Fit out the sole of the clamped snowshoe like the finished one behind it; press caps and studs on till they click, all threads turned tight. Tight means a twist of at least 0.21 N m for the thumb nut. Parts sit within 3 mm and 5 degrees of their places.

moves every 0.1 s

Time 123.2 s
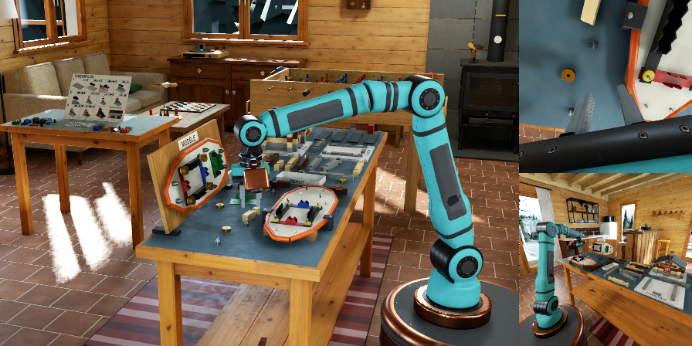C517 R493662703501600500598499521036

R448518508500459501500
R463524506501468501500
R478526504501476501500
R489521502501484501500
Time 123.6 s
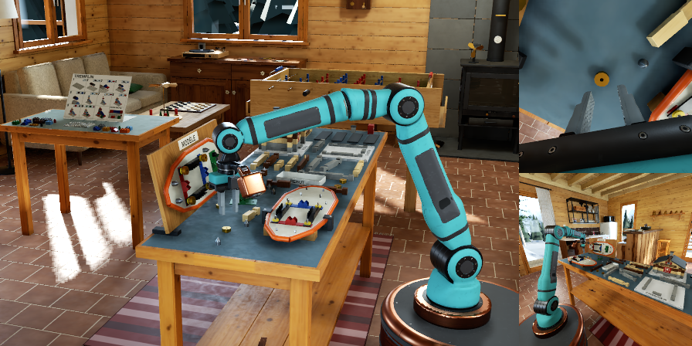C517 R479667705500600500583500555036

hold
hold
hold
R501500500
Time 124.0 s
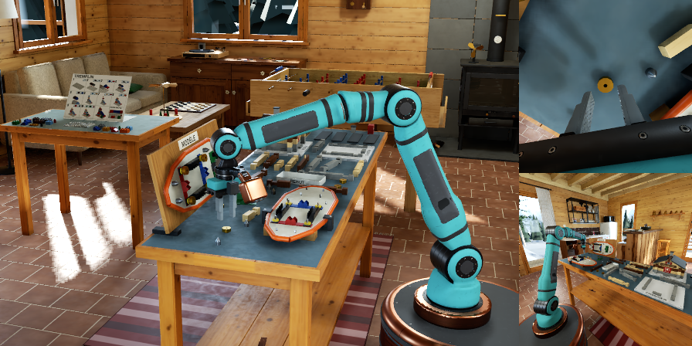C517 R477672705500600500577500564036

hold
hold
hold
R501509501
R501520501
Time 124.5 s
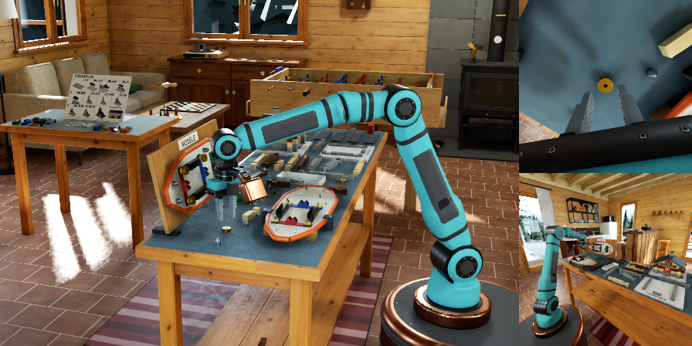C517 R477672705500600500577500564036

R501528501
R501527500
R501518500
R501510500
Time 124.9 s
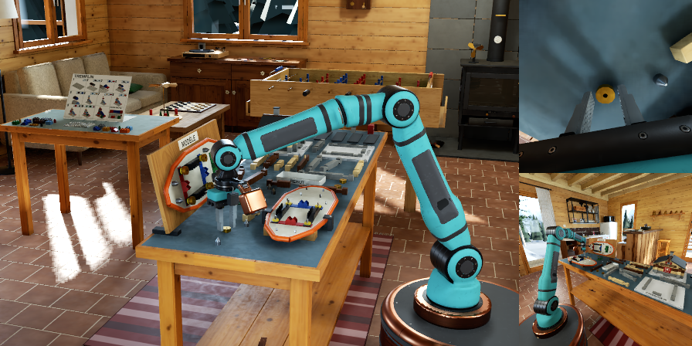C517 R477681705500600501577500564036

hold
hold
hold
R501499501499500500464
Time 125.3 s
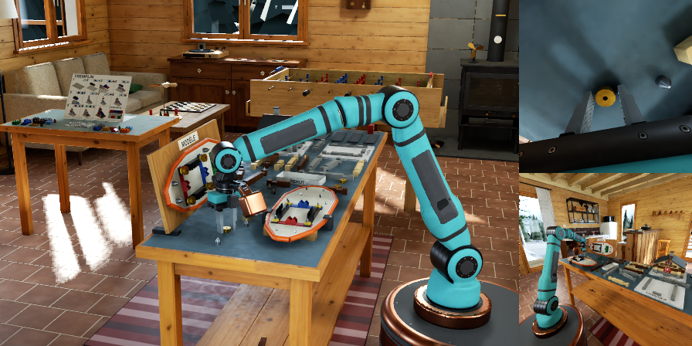C517 R477682705500600500577500564036

hold
hold
hold
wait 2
R501487500
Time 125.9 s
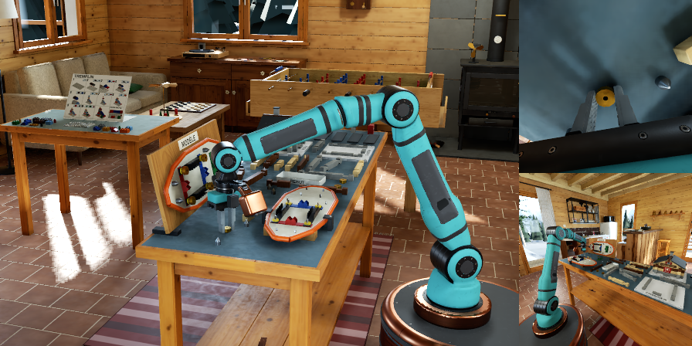C517 R477682705500600500577500564025

R501474500500499500500
R504459500500492500500
R509451500500484500500
R516452500500477500500
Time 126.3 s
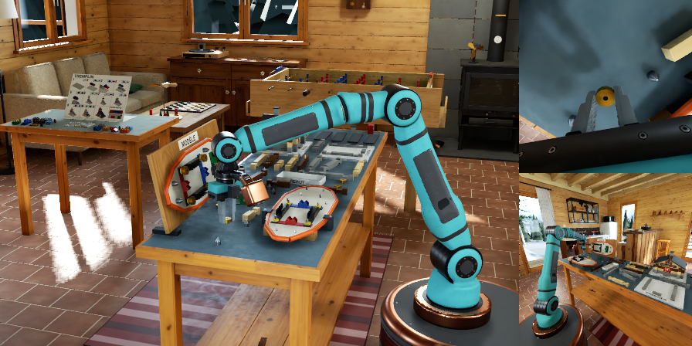C517 R478673705500600500573500569025

R524456499501473500500
R535465499501470500500
R543475498501468500500
R554484499500465500500
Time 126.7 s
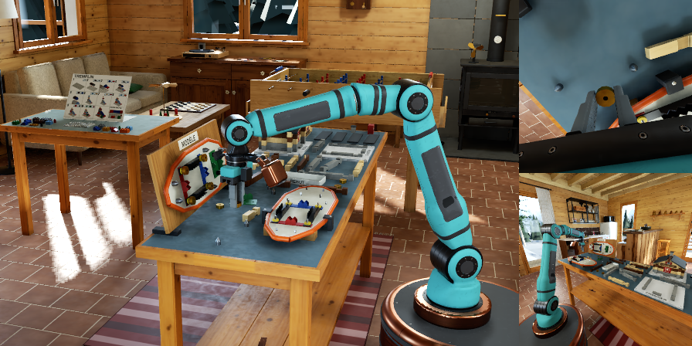C517 R486661704500600500551500586025

R560491498500463499500
R562496498500464499500
R557498498500468499500
R547499499500475500500
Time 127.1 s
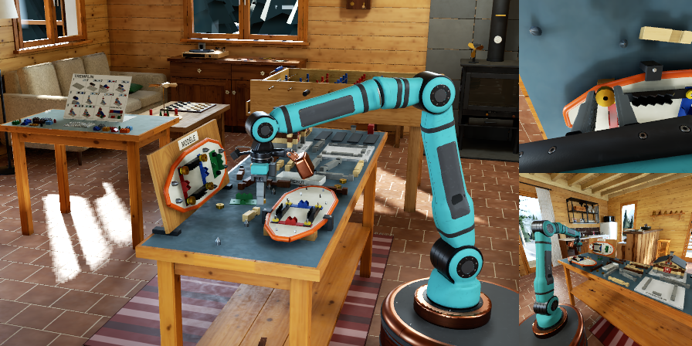C517 R506659704500600500509500600025

R535499499500483500500
R521499500500490500500
hold
hold
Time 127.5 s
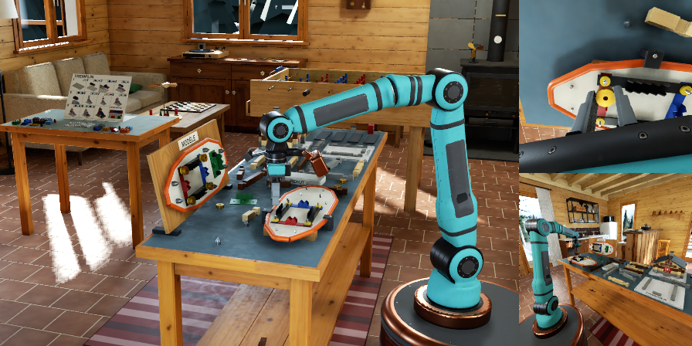C517 R515659704500600500494500600025

R502498500
hold
hold
hold
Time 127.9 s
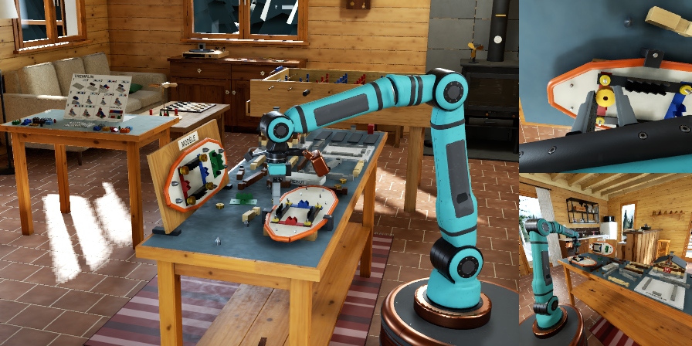C517 R515659703500600500493500600025

R500507500
R500515500
R500523500
R501524501
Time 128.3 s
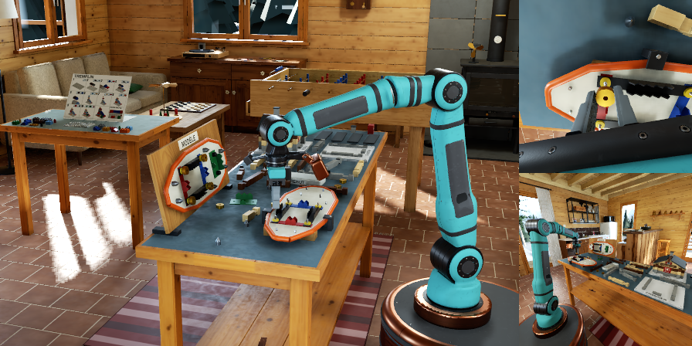C517 R515663703500600500493500600025

R501519501
R501512501
R501509500
R501508500
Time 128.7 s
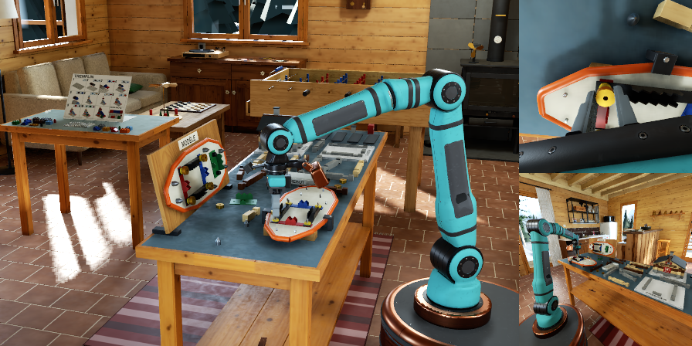C517 R515668703500600500493500600025

R501507500
hold
hold
hold
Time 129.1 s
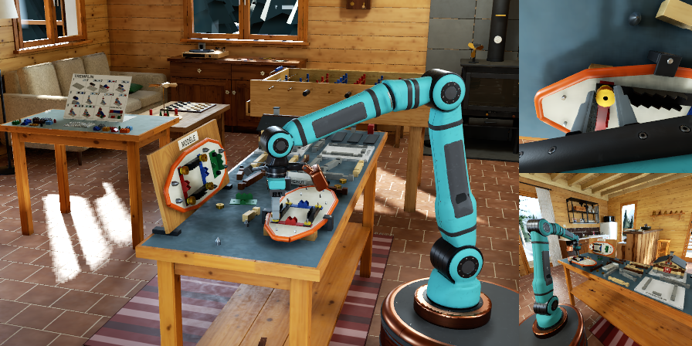C517 R515670703500600500493500600025

R501500501500522499500
R501500501500545499500
R501500501500564500500
R501500501500570500500
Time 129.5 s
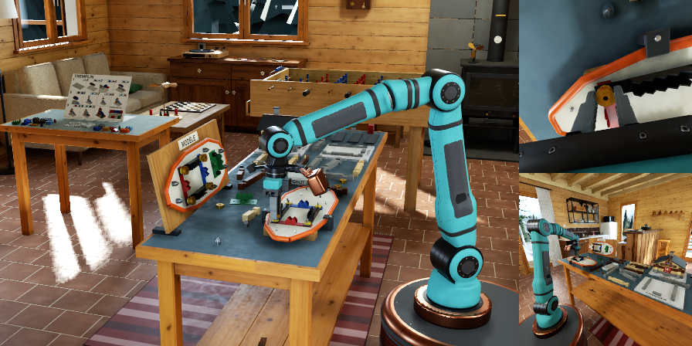C517 R515670703500600500539500592025

R501500501500572500500
R501500501500572500500
R501500501500573500500
R502500501500573500500
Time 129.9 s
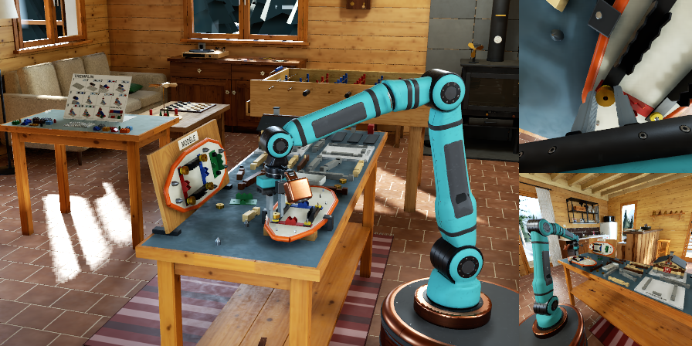C517 R515670703500600500593500536025

R502500501499573500500
R502500501499573500500
R502500501500573500500
R501500501500573500500
